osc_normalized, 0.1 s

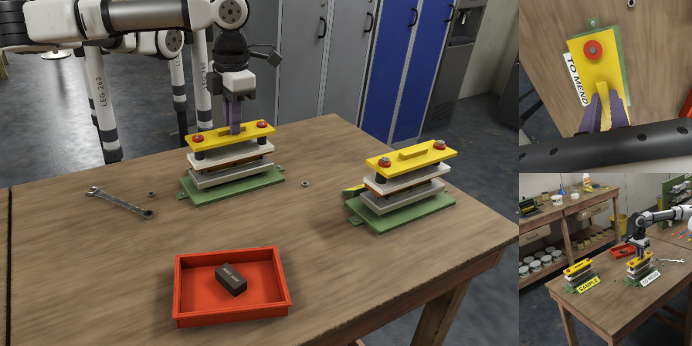R 619 34 996, 0 0 -100, 100 0 0, 14. Base. Camera 1266 -254 1343, -74 40 -55, 47 88 1

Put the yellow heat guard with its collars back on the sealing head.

[0.000, 0.000, -0.009, 0.000, 0.000, 0.000, 0.84, 0.000, 0.000, 0.000]
